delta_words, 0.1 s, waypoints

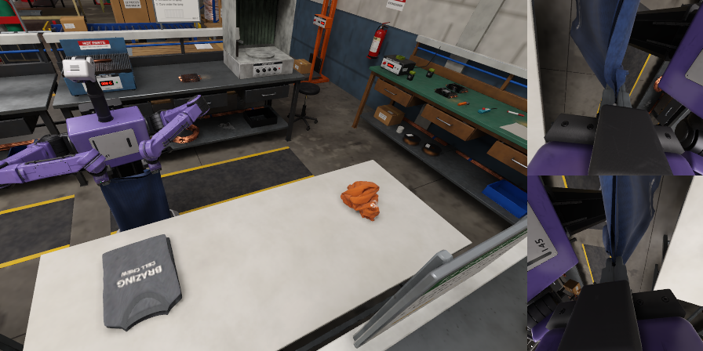R -668 840 828, -24 91 35, 50 43 -75, 5. L -493 868 954, -23 91 35, -50 -42 76, 8. Base. Camera 1909, 5 67 74, 100 -7 0

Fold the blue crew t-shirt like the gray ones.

R right 1 up 1 away 1 tipaway 0 close 5 L away 2 tipaway 0 close 1 B504500574
